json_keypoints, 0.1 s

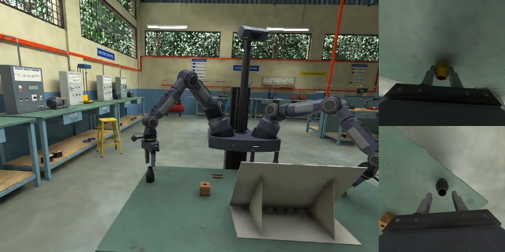R 418 -550 106, 0 0 -100, -74 -67 0, 50. L 449 432 29, -39 -29 -87, 61 -80 0, 34. Base. Camera 1428 -295 515, -98 -5 -19, -6 100 3
{"right": {"points": [417.6, -550.3, 226.2, 444.1, -526.7, 106.3, 391.9, -573.9, 106.1]}, "left": {"points": [495.8, 467.7, 133.4, 465.5, 411.0, 28.6, 433.0, 453.7, 28.6]}, "base": [0.0, 0.0, 0.000]}

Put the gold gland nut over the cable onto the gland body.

{"right": {"points": [417.6, -550.6, 226.3, 444.1, -526.9, 106.4, 391.9, -574.1, 106.2]}, "left": {"points": [495.6, 468.0, 158.7, 455.1, 424.7, 53.9, 443.0, 440.6, 53.9]}, "base": [0.1, 0.1, -0.001]}
